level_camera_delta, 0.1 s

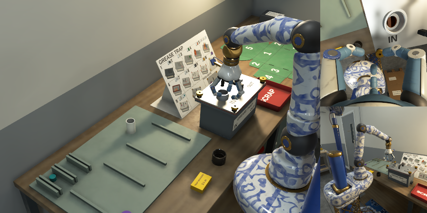R 261 817 1202, 1 100 0, 99 -1 15, 46, tips 0 -31 132, 27 15 132, -27 16 133. Base. Camera 1057, 0 59 81, 100 1 0

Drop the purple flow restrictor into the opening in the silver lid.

R461499460499490501499t500500500i500500500m500500500 B500500500
